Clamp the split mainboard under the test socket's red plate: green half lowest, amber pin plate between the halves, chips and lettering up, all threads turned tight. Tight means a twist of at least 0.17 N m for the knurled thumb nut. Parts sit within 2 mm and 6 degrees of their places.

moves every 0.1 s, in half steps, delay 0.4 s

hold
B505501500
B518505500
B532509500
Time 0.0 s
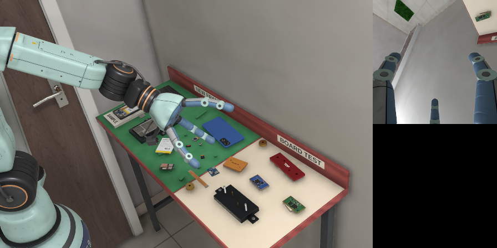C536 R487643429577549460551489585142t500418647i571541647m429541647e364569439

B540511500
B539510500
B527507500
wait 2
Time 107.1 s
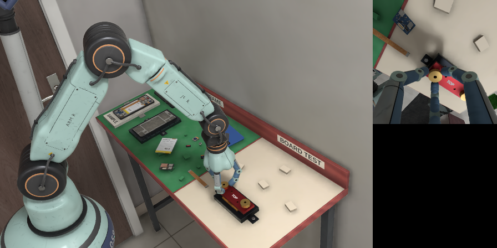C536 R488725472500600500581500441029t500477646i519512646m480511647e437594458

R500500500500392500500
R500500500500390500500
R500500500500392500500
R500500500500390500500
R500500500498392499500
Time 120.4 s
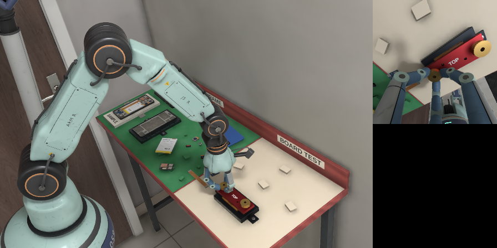C536 R488726472500600500448500414020t500481647i514510646m487511646e437594458

R500500500500450500500t500497500i503501500m497501500
R499500502500436500500t500496500i503501500m497502500
R499500502500428500500
R500500500500432500500t500499500
R500500500500442500500t500505500i497496500m502495500
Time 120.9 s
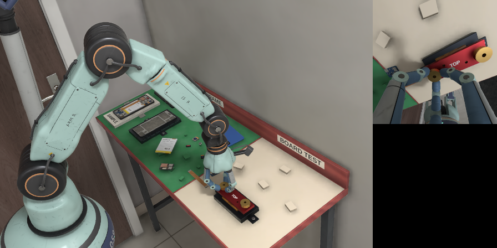C536 R488726472500600500470500405024t500479647i516512646m485512646e437594458

R500500500500460500500
R500500500500480500500t500505500i496496500
R500500500500498500500t500501500i499498500m500499500
R500500500500514500500t500506497i493495496m507496496
R500500500500534500500t500511495i487492493m513492493
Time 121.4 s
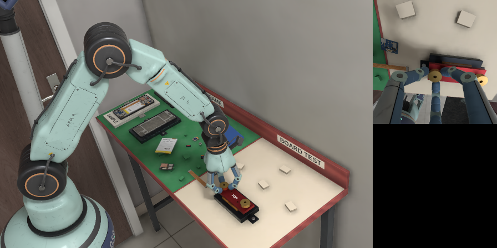C536 R488726472500600500525500403024t500480647i517511647m483511647e437594458

R500500500500552500500t500514493i483490490m517490490
R500500500500556500500m515490492
R502500501500554500500i482492490
R503500499500548500500i480495490m511488493
R500500500500544500500t500510495i483497492m509488493
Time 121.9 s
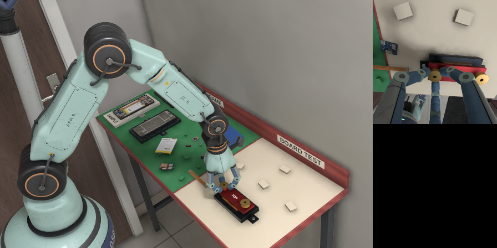C536 R488726472500600500505500400021t500481647i517508647m486511646e437594458

R498498499500542500500t500509496i485501494m507487494
R498498499500542500500t500510495i482501493m508485493
R498500499500538500500t500511495i480502492m509483493
R498500499500538500500t500512495i478503492m509481492
R497498501500538500500
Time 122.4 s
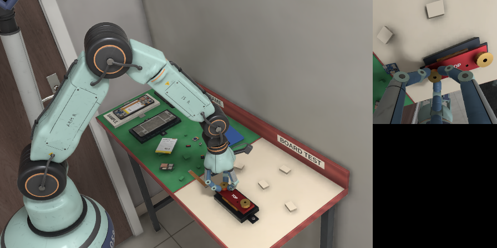C536 R488726472500600500461500408020t500482646i517504646m487514646e437594458

R497498501500538500500i478505492m509480492
R497500501500538500500
R497500501500536500500i478505491m508478491
R497500501500534500500
R497500501499532502500
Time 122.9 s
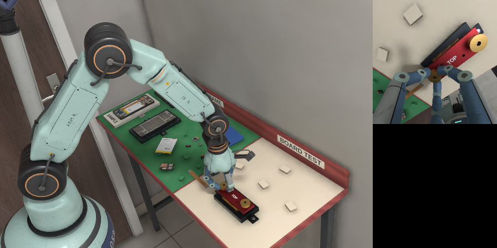C536 R489726472500600500431500427020t500482646i517504646m487514646e437594458

R497500501499528502500
R499500502500522500500
Ri483495491
R500500500500506500500
hold
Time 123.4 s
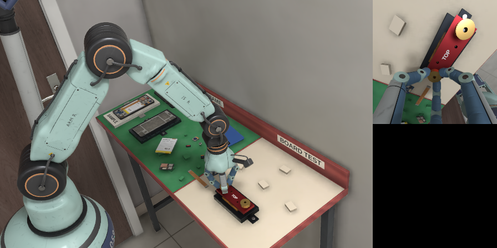C536 R488726472500600500413500451021t500481647i513512646m487512646e437594458

Ri484494492
Rt500510495i488495494m509488494
Rt500504498i496498498m502495498
Rt500499500i501501500m499500500
Rt500497500i502502500m497501500
Rt500495500i503503500m495502500
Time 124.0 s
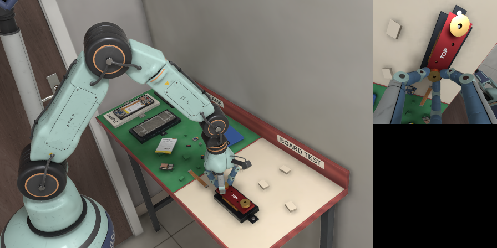C536 R488726472500600500411500455021t500480647i513512646m487512646e437594458

Rm496501500
Rt500498500
Ri503500500m497499500
Ri503498500
Ri503498500m498498500
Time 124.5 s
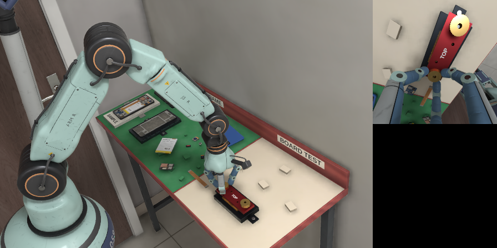C536 R488726472500600500410500456030t500475647i517514646m483514646e437594458

Rm498499500
hold
Ri501499500
R500500500500498500500t500498500i503500500m498501501
R500498500500490500500
R500496500500478500500i502501500
R500490500500458500500m499500500
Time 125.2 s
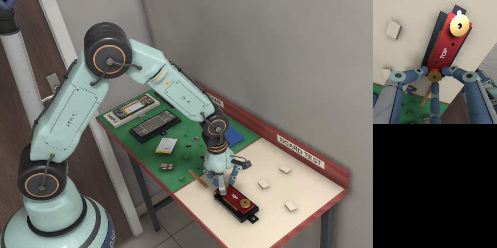C536 R488726472500600500410500456033t500475647i521513646m479513646e437594458

R500486500500438500500
R500482500500420500500
R501480498500410500500
R504480495500404500500
R506482492500402500500
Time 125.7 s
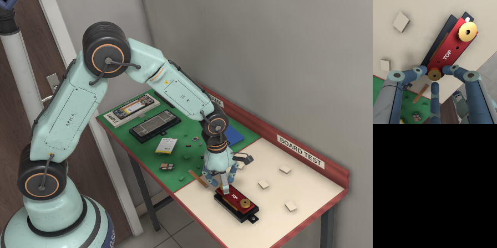C536 R488724472500600500428500430037t500473647i523513647m477513647e436593458

R509486487500402500500
R512492479500402500500
R518496473500402500500
R521498470500402500500
R524500465500402500500
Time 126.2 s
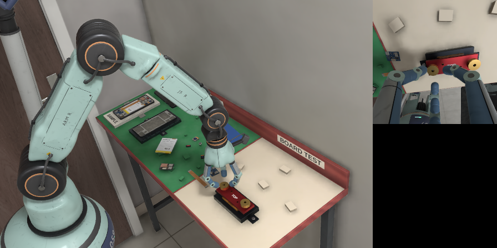C536 R489719470500600500509500400037t500473647i523513647m477513647e434591456

R526500461499402502500
R527500460500402500500
R525502463500402500500
R520502468498402499500
R518502473498400499500
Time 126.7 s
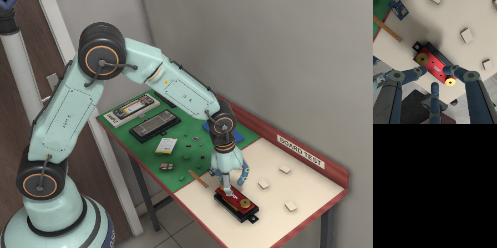C536 R495718461500600500585500448037t500473647i523513647m477513647e436593453

R512504479500402500500
R510508485500402500500
R507512490500402500500
R505516494500404500500
R502520496498402499500
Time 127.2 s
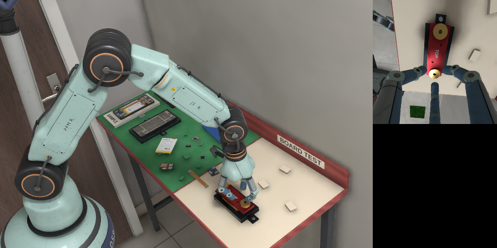C536 R501719453500600500593500537037t500473647i523513647m477513647e439595449

R500520500498406499500
R499516502500416500500
R500514500500428500500
R500510500500450500500
R500506500500470500500t500505500i496498500m505497500
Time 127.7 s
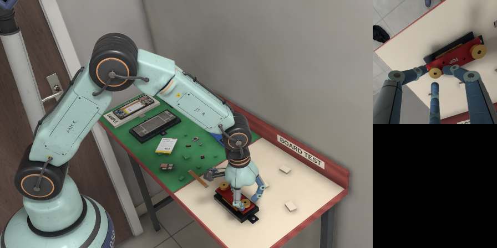C536 R502723451500600500527500596037t500473647i523513647m477513647e442598449

R500502500500486500500
R498500499500496500500t500505500i496498500
Rt500505500i496498500m505497500
R500500500t500505500i496498500m505497500
Rt500505500i496497500m501500499
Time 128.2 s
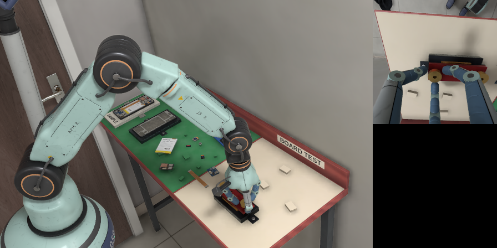C536 R502726451500600500485500599031t500477647i521512647m480512647e443599449

Rt500500499i496497500m500500499
Rt500504498i497498498m506496497
Rt500509496i491495495m513492494
Rt500511496i489494494m516491493
Rm514492494
hold
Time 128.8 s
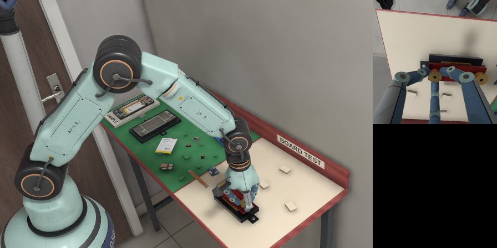C536 R502726451500600500485500599023t500481647i516509647m482510647e443599449

hold
R500500500500524500500
R500500500500552500500
R497500501500574500500
R497500501500588500500t500511495i486495493m512490493
R497500501500596500500t500512494i485495492m513489492
R499500502500598500500t500513493i483494491m514487491
R499500502502598501500t500514493i482494491m515486490
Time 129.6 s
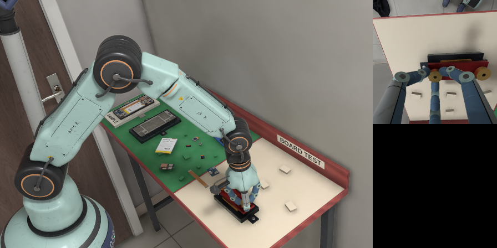C536 R502726451500600500511500599021t500482647i517508646m485511647e443599449

R500498500502598501500t500514494
R501498498500598500500t500509497i487501496m509486494
R500498500500598500500t500509496i485502495m509485493
R500498500500598500500t500511495i483501493m510483492
R501500498500598500500t500512494i481500492m512482491
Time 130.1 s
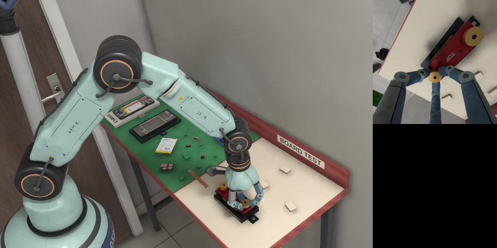C536 R502726452500600500585500553020t500483646i517505645m486512647e443599449

R501500498500594500500t500513494i480500491m513481490
R501498498500588500500i480501491
R501498498500576500500i479501491m513481490
R499500497501562498500
R499500497501536498500i479502491m512481490
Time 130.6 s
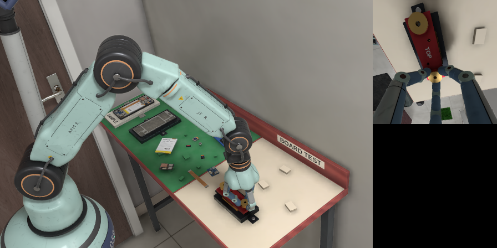C536 R502726452499600500594500465020t500483646i517506646m485512647e444599449

hold
Ri479503491
hold
R499498497500504500500
R499498497500524500500
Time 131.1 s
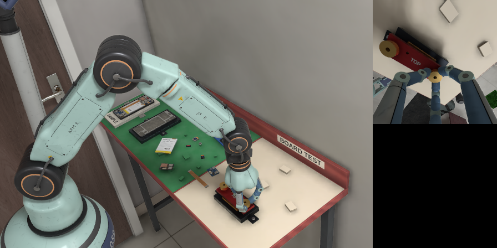C536 R502726452500600500562500422020t500483646i517506646m485511647e443599448

R499500497500546500500
R499500497500554500500
R499498497499550502500m513481490
R498498499499544502500
R498500499500542500500
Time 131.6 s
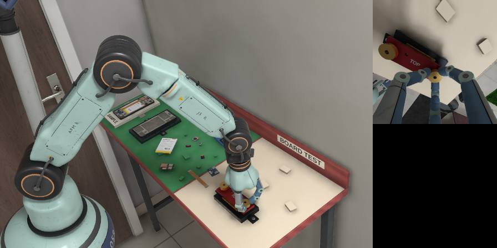C536 R502726452500600500552500415020t500483646i517506646m484510647e443599448

R498500499500540500500
R497498496500538500500
R496500498500538500500
R498500499500536500500
R498498499500536500500
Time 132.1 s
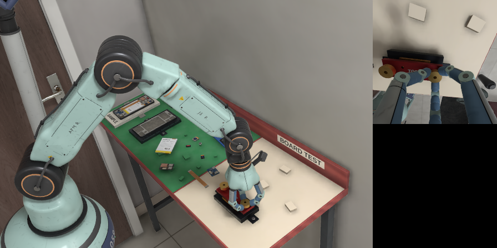C536 R502726452500600500511500401020t500483646i517506646m484510647e444599449

R498500499500536500500
R496500498500534500500
R496498498500534500500
R498500499500532500500
R500500500500530500500t501514493i483495492m511480490
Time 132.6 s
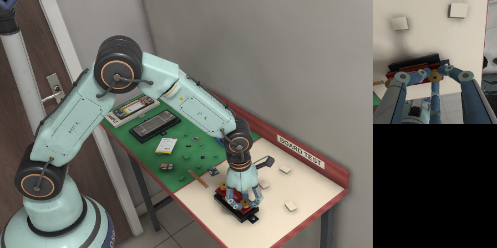C536 R502726452500600500478500402021t500483646i518505646m484511647e444599448

R501500498498526499500t501514494i483493492m513489492
R501500498500520500500m514494492
R501500498500512500500
Ri481493490m514494492
hold
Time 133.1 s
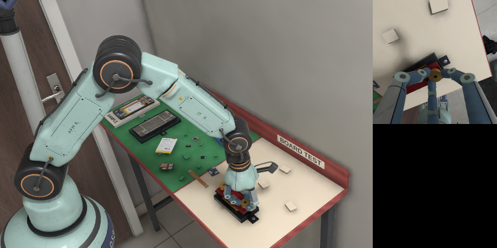C536 R502726452500600500452500413021t500482647i515513646m483502646e443599449

R502500496500502500500t501513493i481492490m515494492
Rt501510495i485494493m511496494
Rt500503498i495498498m504498498
Rt500499500i501501500m499500500
Rt500497500i502502500m497501500
Rt500496500i504503500m496502500
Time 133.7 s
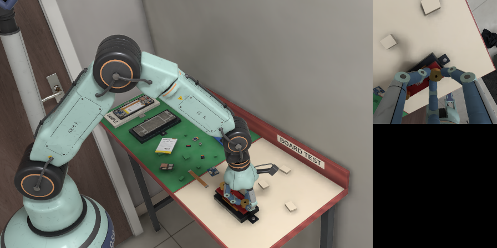C536 R502726452500600500446500416021t500482646i517512646m484504646e443599449

Rt500495500i505502500m496506500
Ri502500500m497507500
Rt500498500i501499500m499505500
hold
Rt500501500i500499500
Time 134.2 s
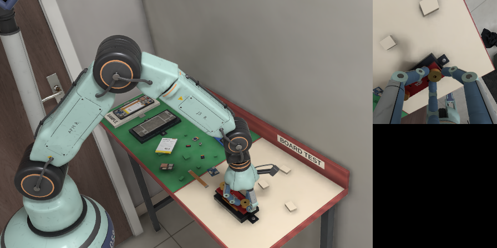C536 R502726451500600500445500416031t500477647i521514647m479507646e443599448

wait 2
R500492500500496500500t500498500i501500500m499501500
R499482502500490500500
R496472505500482500500
R492468512500474500500m499501500
R482476527500466500500
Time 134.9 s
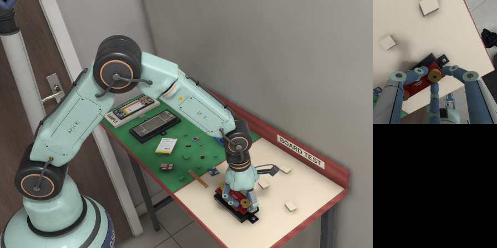C536 R502725451500600500446500416034t500475647i522513646m478512646e443599448

R471486546500462500500
R459494565500460500500
R454500571500458500500
R459504560500458500500
R469510545501460503500
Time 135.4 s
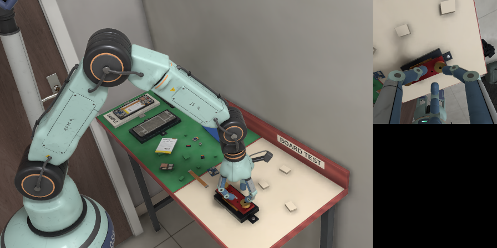C536 R498719457500600500470500405037t500473647i523513647m477513646e438593451

R483522525501466503500
R495532511500472500500
R498530504500478500500
R500522500500486500500t500506500i496498500m504498500
R500510500
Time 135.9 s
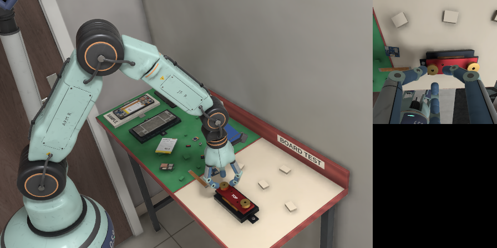C536 R488721471500600500507500400037t500473647i523513647m477513646e435592457

Rt500506500i496498500m504498500
Rt500506500i496498500m504498500
Rt500506500i496497500m504498500
Rt500501500i499500500m504498500
Rt500500499i500500499m504497500
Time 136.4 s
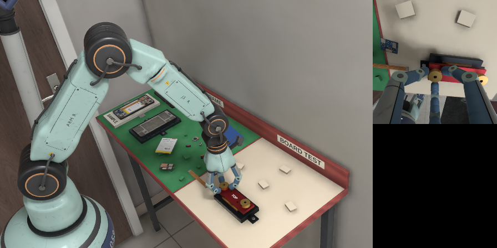C536 R488726472500600499519499402028t500479647i519511647m480511646e437594458

Rt500506498i495497498m503498499
Rt500511496i488493495m508495496
Rt500513495i486492494m511494494
Rt500513494i486492493m512493493
Rt500512495i488493494m511494494
Ri487492494m511493494
Rt500513494i485492493m513492493
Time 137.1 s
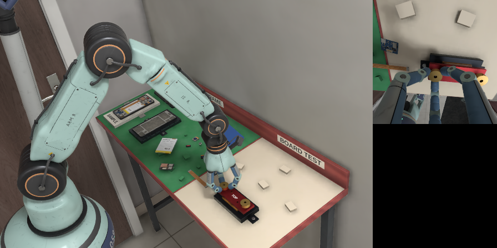C536 R488726472500600500519500402021t500483647i517510647m484509646e437594458

Rt500515493i484491491m515491491
R499500497500504500500i483490491
R499500497500524500500
R499500497500544500500i483491491
R501500498500552500500
R500500500500550500500i481495491m513489492
R500500500500546500500
R501498498500542500500i479498491m511485492
R499498497500540500500m510483492
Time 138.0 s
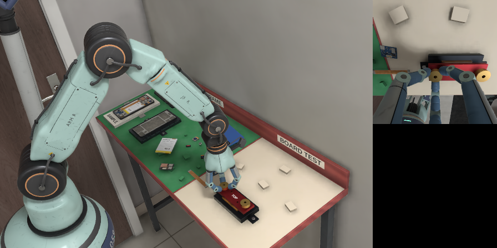C536 R488726472500600500497500400021t500483647i519506646m486511646e437594458

R499500497500538500500i479499491m508482492
R501500498500536500500m507481492
R501500498500538500500
R499500497500536500500m511489493
R499500497500534500500
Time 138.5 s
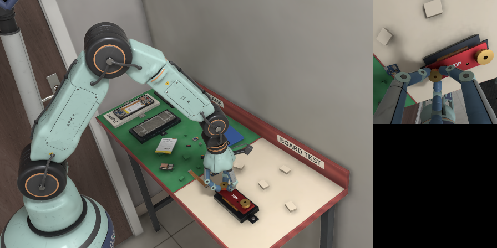C536 R488726472500600500458500409021t500482647i518507646m488514645e437594458

R498500499500534500500i480500492m513487492
R496500498499534502500
R496500498499532502500t501515493i479503492m512484491
R496500498500530500500
R496500500500526500500
